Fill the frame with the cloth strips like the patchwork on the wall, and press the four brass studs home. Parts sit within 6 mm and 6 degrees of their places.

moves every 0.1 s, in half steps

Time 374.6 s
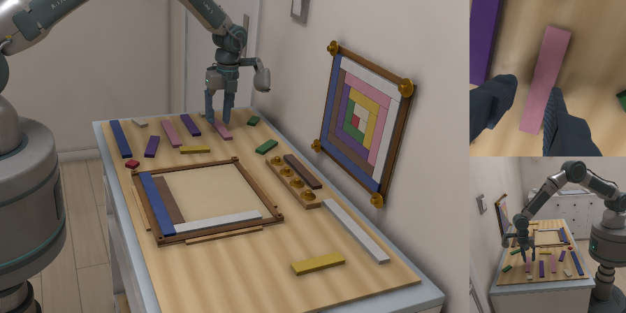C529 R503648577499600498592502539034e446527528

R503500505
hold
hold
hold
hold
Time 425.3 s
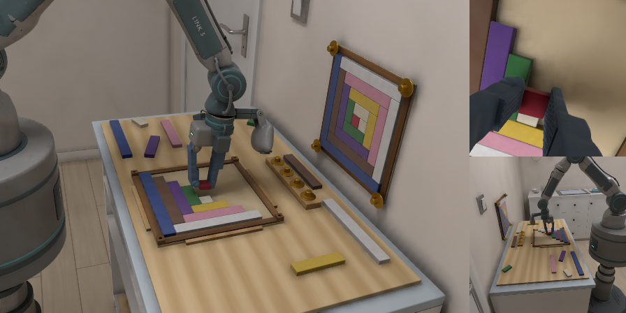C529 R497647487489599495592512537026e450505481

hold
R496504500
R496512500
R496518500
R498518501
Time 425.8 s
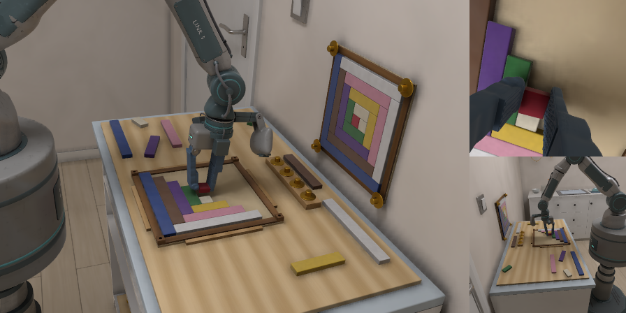C529 R496650487488599495592512537026e451506482

R497514499
R496508498
R495502496
R497500495
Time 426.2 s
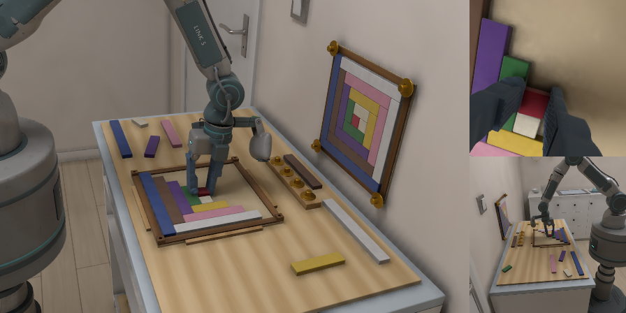C529 R496652487488599495592512537026e453507482

R498498497
hold
hold
R497498499500500500510
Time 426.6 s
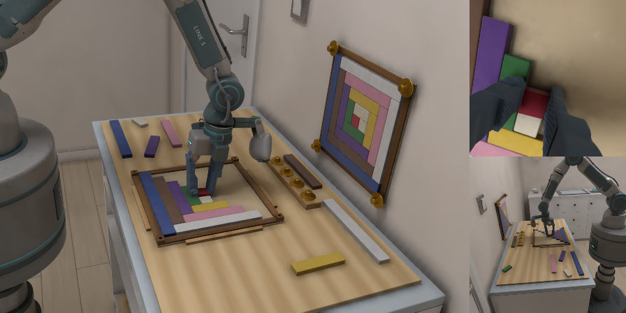C529 R496652486489599496592512537026e453507481

R497498499500500500508
hold
hold
R498496501
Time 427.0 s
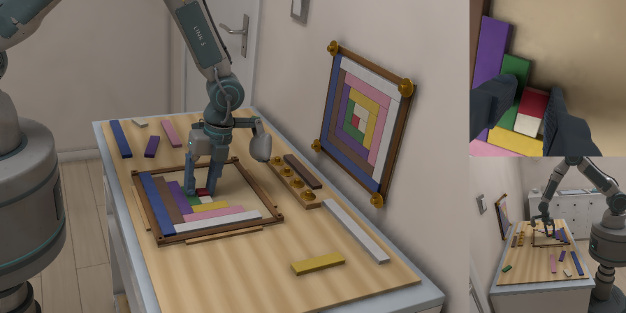C529 R496652486489599496592512537034e453507481

R502494503
R505492504
R504488502
R498478504
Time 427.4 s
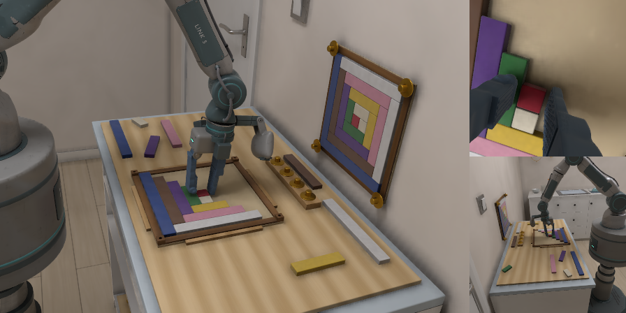C529 R497651487488599496592512537034e452507481

R492464510
R482460528502496499500
R468466554501494497500
R452478581501492497500
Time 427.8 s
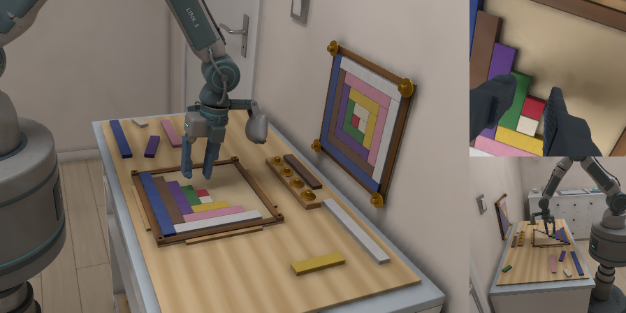C529 R494644492490599496591511539034e447502484

R438488604501490497500
R430496613502488496500
R428498617502488496500
R429498619503488498500
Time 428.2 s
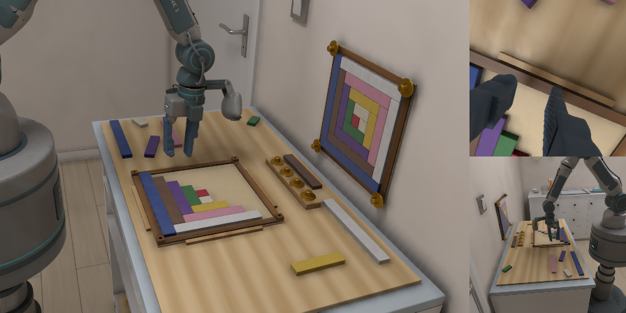C529 R478643519493600495588508548034e438498497

R427498620503488498500
R427498620505488497500
R429498619505488497500
R431498618506488498500
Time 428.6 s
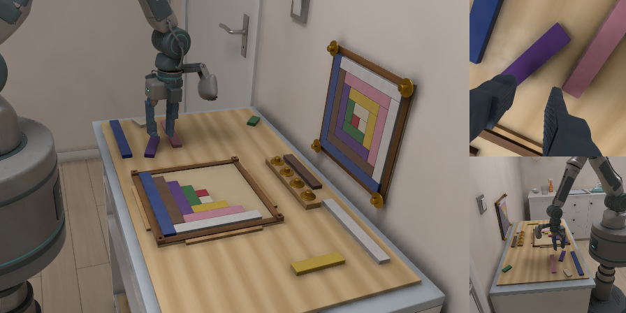C529 R464643544496600496583505555034e429498511

R429498619504488500500
R429502619503488498500
R431508618505488497500
R436514607506490498500
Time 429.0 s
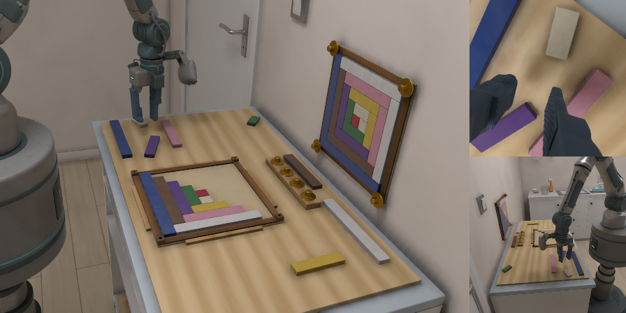C529 R449644569499600498578502563034e419500525

R445520592504492500500
R461518565504494500500
R479512537
R491502515503498501500
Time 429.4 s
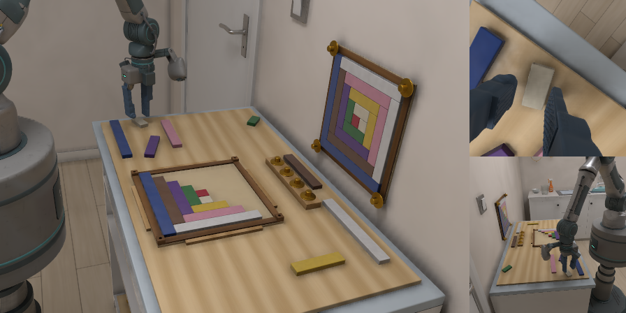C529 R442648581500600499576501565034e415505534

hold
hold
hold
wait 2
R501498494
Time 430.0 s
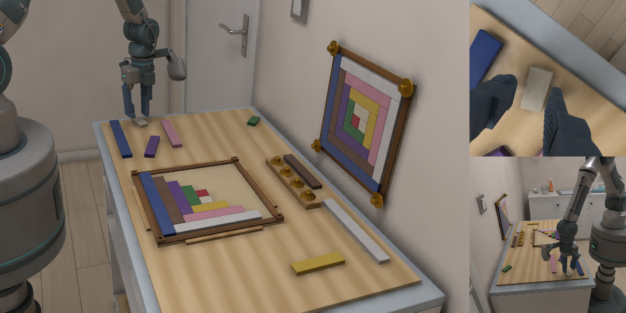C529 R442648582499600500575501566034e415505534

hold
hold
hold
R499506498
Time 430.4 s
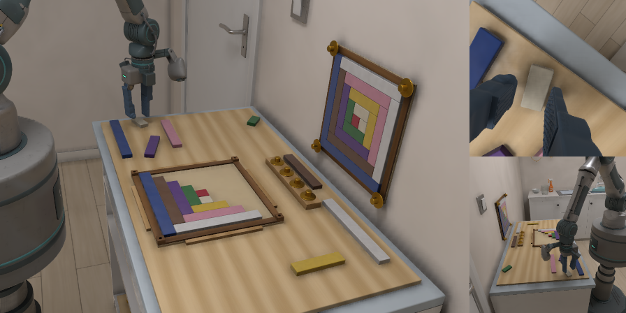C529 R442648581499600500575501566034e415505534

R501514497
R501522497
R501524497
R498520497
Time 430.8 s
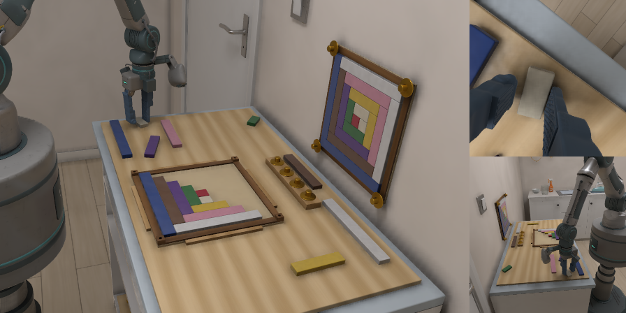C529 R442653581499600499575501566034e417508536

R499512498
R499504498
hold
hold
R498498497502500499488
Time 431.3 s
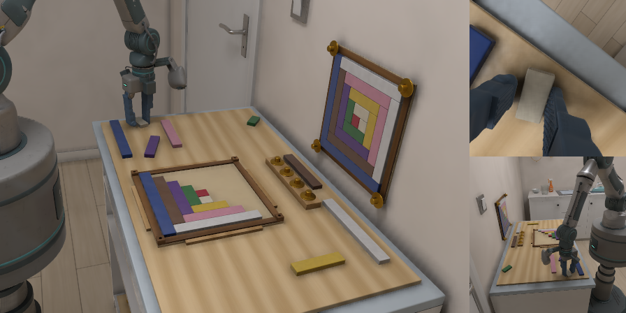C529 R442655581499600500575501566034e417509537

hold
R498498497500500500500
hold
hold
hold
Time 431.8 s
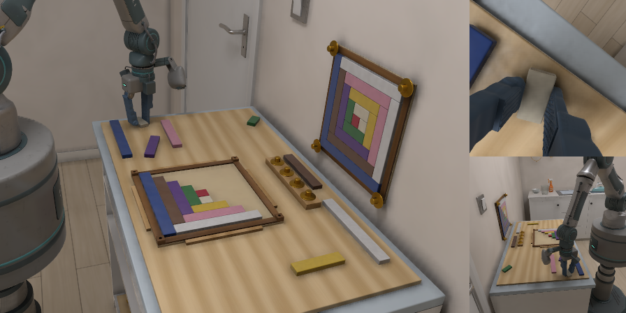C529 R442655581499600500575501566026e417509537

R501496497500500500495
R501490497
R507476488
R515456471500502500500
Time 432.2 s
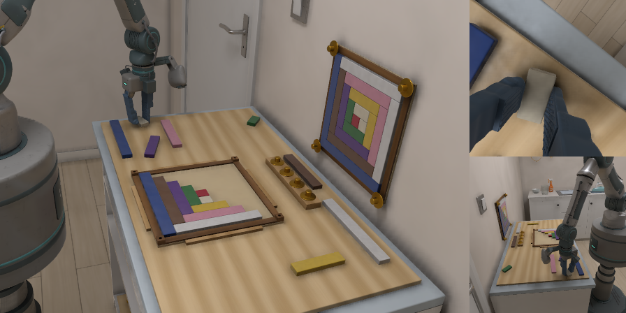C529 R442654581499600500575501566026e417508536

R532446446500506500500
R551448420498508501500
R564460400498510504500
R570478391496510505500
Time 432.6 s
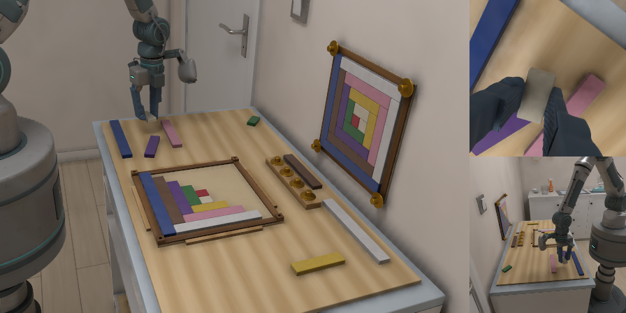C529 R452643565498600500579502562026e420500523

R573492387495512503500
R572498385496512500500
R573498384496512500500
R573498384497510502500
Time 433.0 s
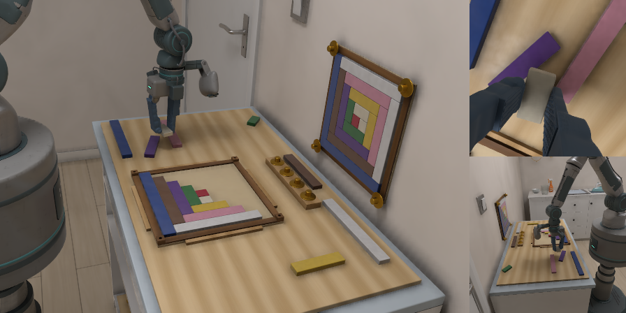C529 R468642542495600498584505555026e430498510

R574498386497510502500
R573498384497512502500
R573498384497512502500
R573500384495510503500
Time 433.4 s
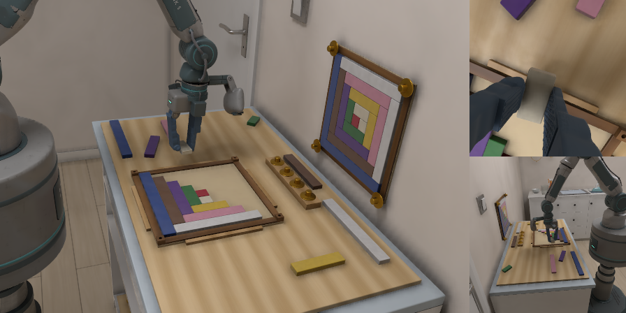C529 R483642518492600498588508547026e439499497

R574504386495510503500
R574508386497512502500
R568514395497510502500
R557520411496508500500
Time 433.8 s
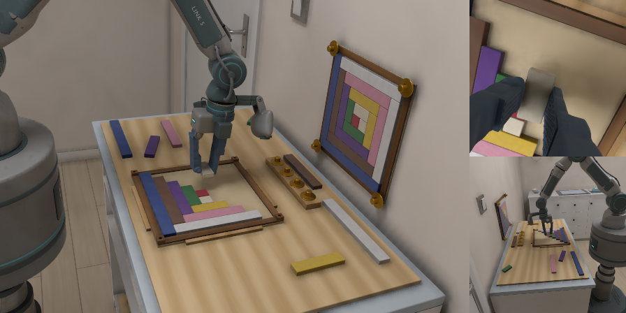C529 R498644494489599497591511540026e449504484

R541520438496506500500
R523512466
R509504485499502498500
hold
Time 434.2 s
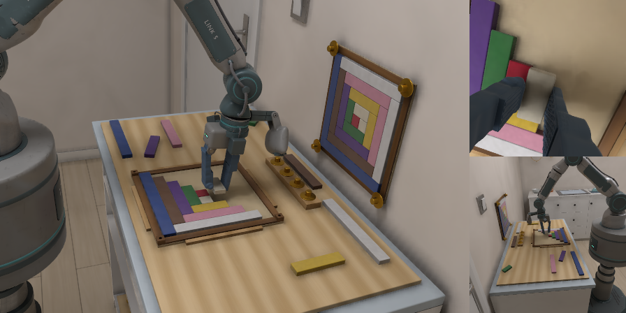C529 R505647485488599496592512537026e453508480

hold
hold
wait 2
R498498504
hold
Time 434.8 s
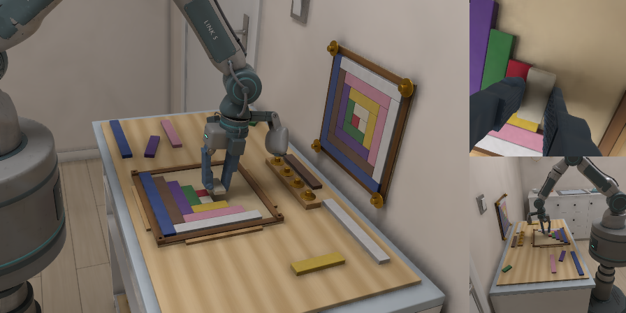C529 R505647485489599496592512537026e453508480

hold
hold
R497504499
R497512499
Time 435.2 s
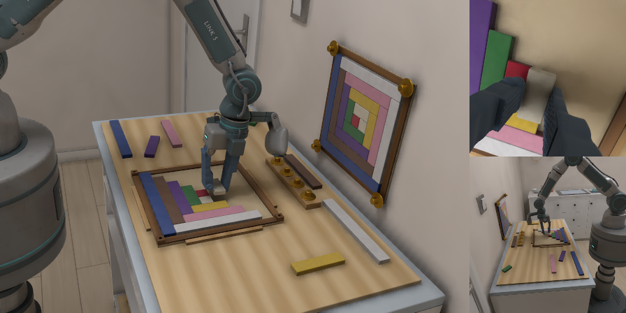C529 R504648485489599496592512537026e454508480

R499518498
R499518498
R497514499
R496508498
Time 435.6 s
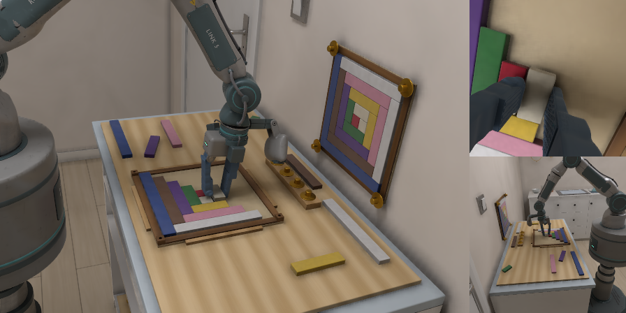C529 R505652485488599496592512537026e456511480

R495502496
hold
R496498498
hold
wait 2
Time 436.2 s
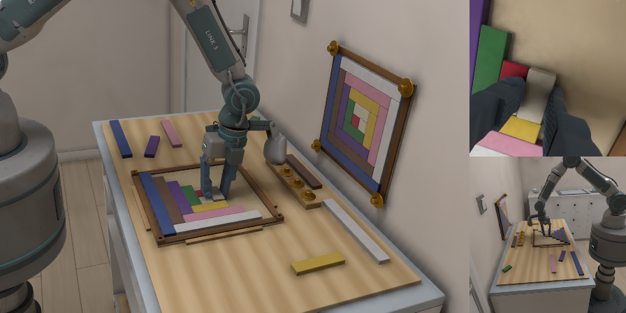C529 R504652484489599496592512537026e456511480

R497496499500500500510
R497496499500500500508
hold
hold
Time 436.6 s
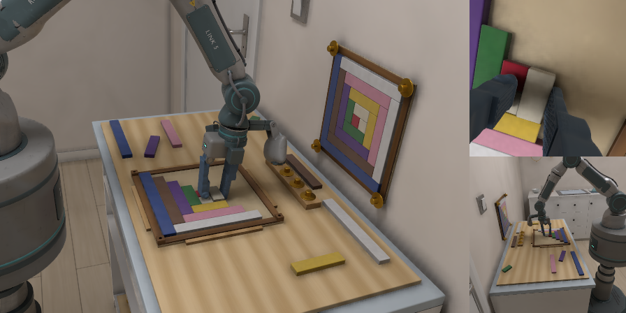C529 R504652484489599496592512537034e456511480

R499498503
R504496502
R505492504
R502486503
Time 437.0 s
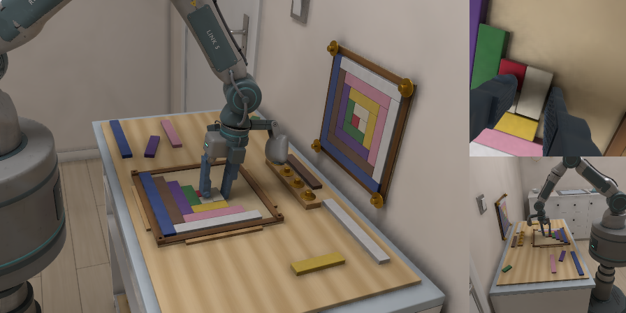C529 R505652484488599496592512537034e456511480

R499478503
R498464501
R500460512500492500500
R502466529500480500500
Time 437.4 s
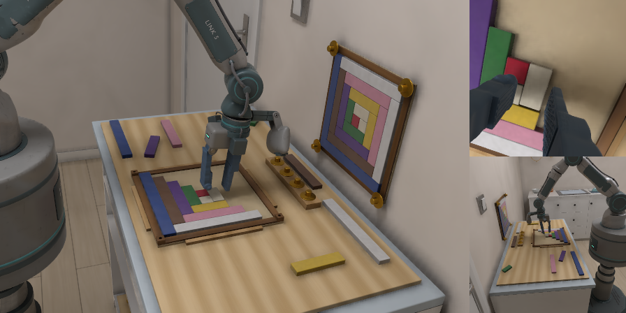C529 R506645485489599496591512539034e453507480

R506478558499464498500
R512488590501446497500
R516496613503430498500
R518498624503422498500
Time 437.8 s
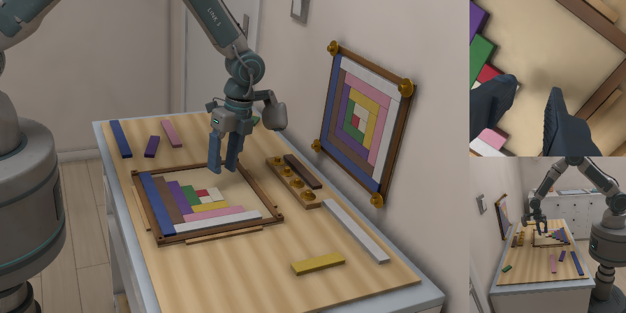C529 R508643502492599493571511570034e451508490

R518498629505420497500
R519496630505420497500
R519498630506420498500
R519498630506418498500
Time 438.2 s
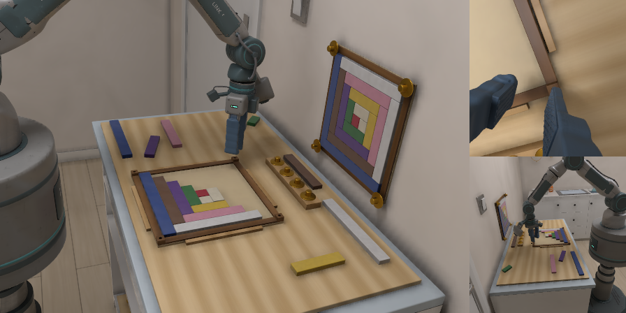C529 R513643530498600492519508598034e451513505

R519498630506418498500
R517498631506420501500
R517498631506420501500
R519500630506420501500
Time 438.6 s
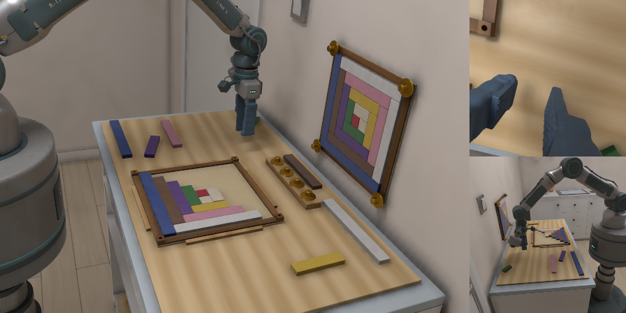C529 R517643558501600495460505592034e451523518

R518502629506420501500
R517508627506420501500
R518514617504426502500
R514518600504438502500
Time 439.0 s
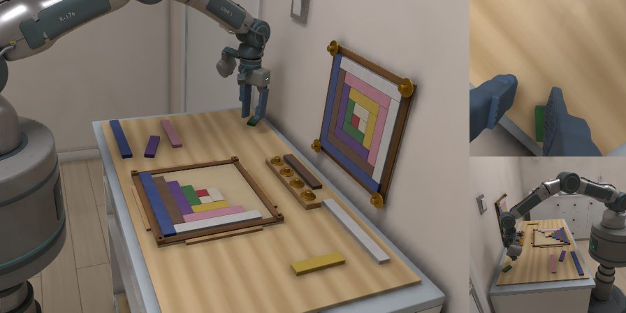C529 R521645585501600498416502555034e453542531

R509518570504454502500
R505510537503474501500
R503502512503490501500
R500498500
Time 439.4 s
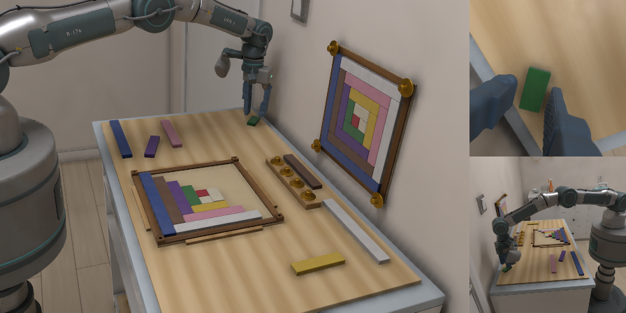C529 R523648596500600499406500534034e454557536

R500498496502500499500
hold
hold
R497506495
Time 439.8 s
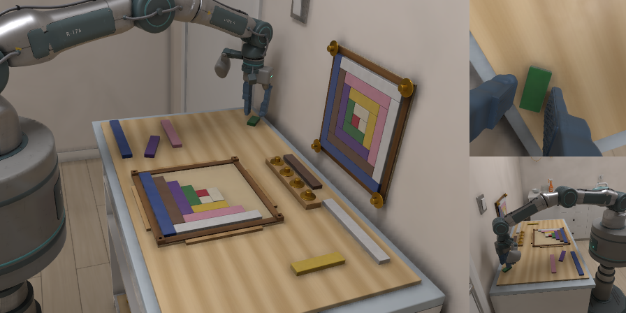C529 R523648596500600500406500534034e454556536

R498516494
R498524494
R500524496
R498520497
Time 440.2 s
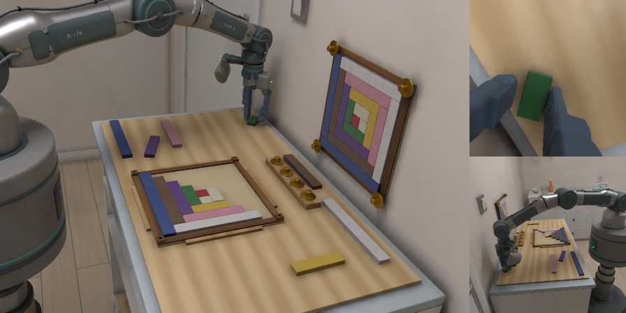C529 R523653595500600500406500534034e454559536

R498512497
R498504497
hold
hold
R498498497500500500489
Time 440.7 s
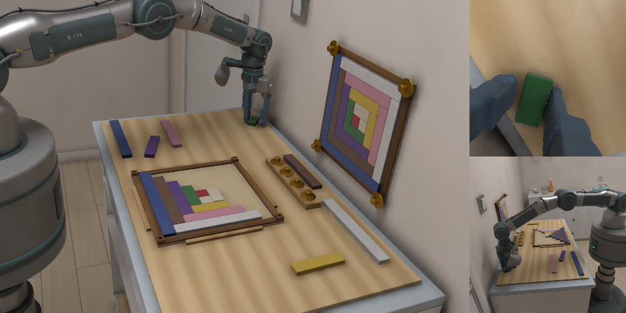C529 R523655595500600500406500534034e454560536

hold
hold
hold
R498498497500500500494
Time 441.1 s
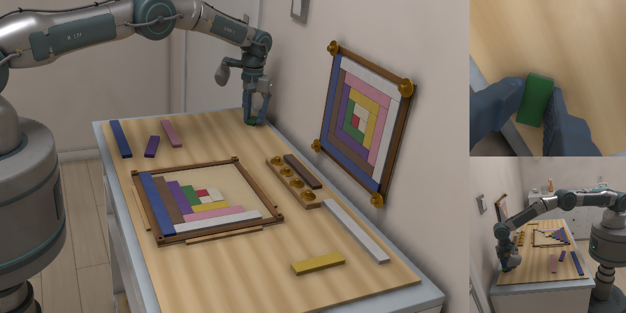C529 R523655595500600499406500534026e454561536

hold
R498496497
R498490497
R496476493
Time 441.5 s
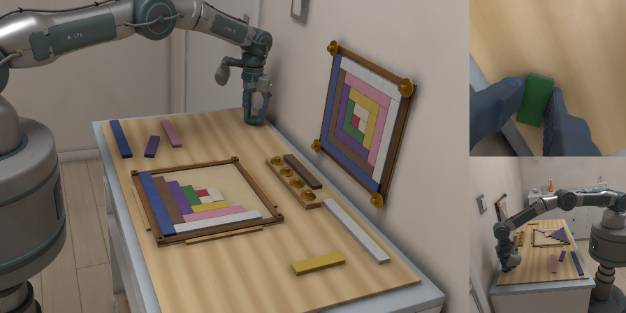C529 R523654595500600499406500534026e454560536

R494456487500502500500
R490444469500508500500
R481446441499514498500
R473458410501520497500
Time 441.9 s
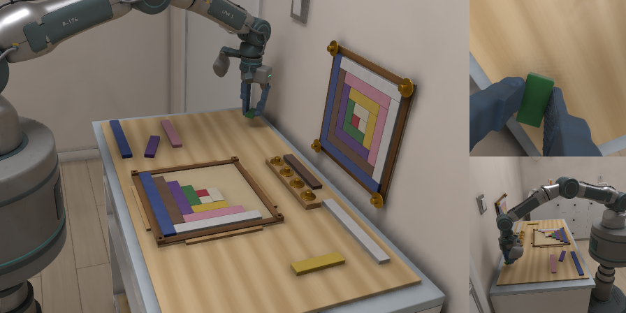C529 R521644587501600499409501541026e453545532

R467474388498526497500
R462490374496528498500
R460498374496530498500
R460498371496530498500
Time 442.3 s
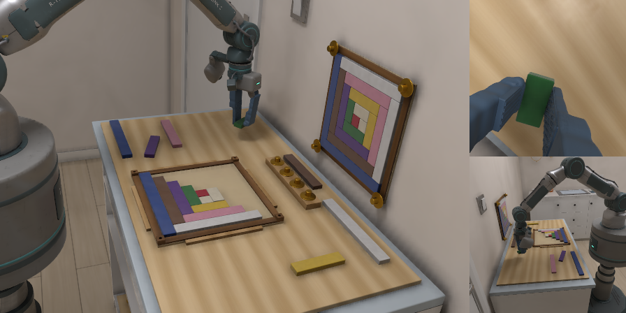C529 R514642565504600498418504557026e448522520

R460498371496530498500
R460498371496530498500
R460498371496530498500
R460498371494530499500
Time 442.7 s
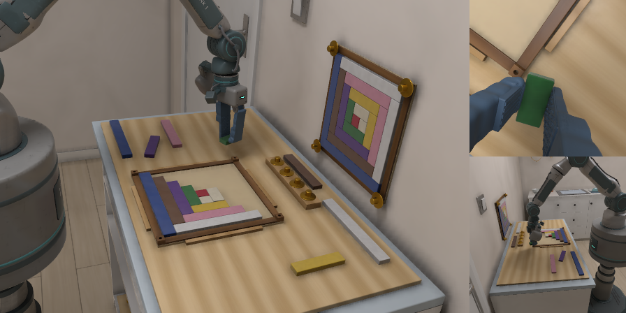C529 R505642534505600495434507575026e445509508

R461498373494530499500
R461502373494532499500
R461508373494530499500
R465516382494528499500
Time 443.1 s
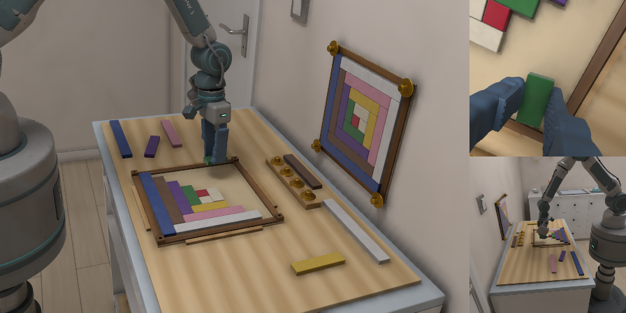C529 R496643508505600491453510588026e442501496

R471520402494524499500
R479518430497516499500
R487512461497510499500
R494504483
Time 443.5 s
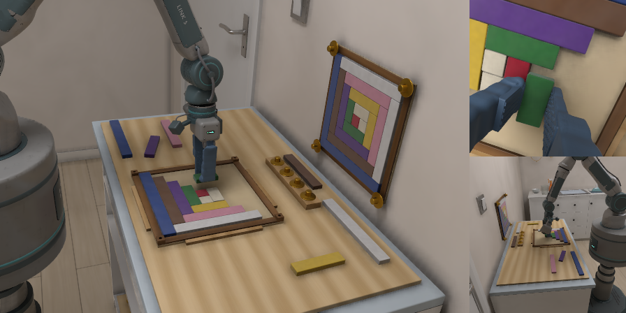C529 R493647495504599490462511592026e444500489

R497500495
hold
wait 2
R497504499
R497512499
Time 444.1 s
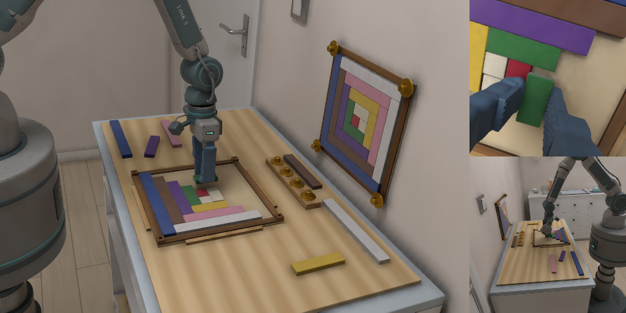C529 R492647495504599489463512592026e444500489

R497518499
R497520499
R496514498
R498508497
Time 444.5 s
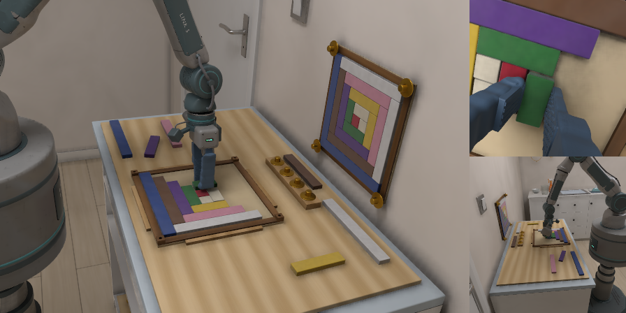C529 R492652495504599489463512592026e447503490

R498502494
R498500494
R497498495
hold
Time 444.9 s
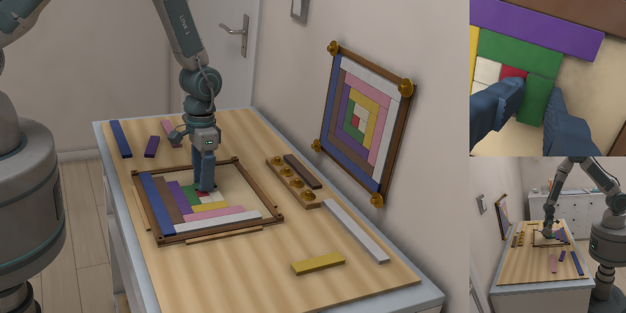C529 R492652494504599489463512592026e447503489

hold
R497498499500500500510
R497496499500500500508
hold
R499498498
